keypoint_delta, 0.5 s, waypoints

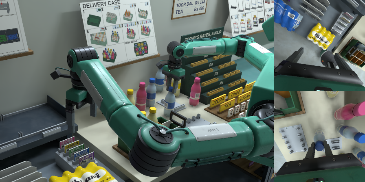R 227 757 1621, 0 100 0, -68 1 74, 29. L -129 592 991, 1 100 0, 46 0 89, 110. Base. Camera 901, 3 43 90, 100 -7 0

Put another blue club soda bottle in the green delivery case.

R496476489482500522520499480 L500500501 B500500500
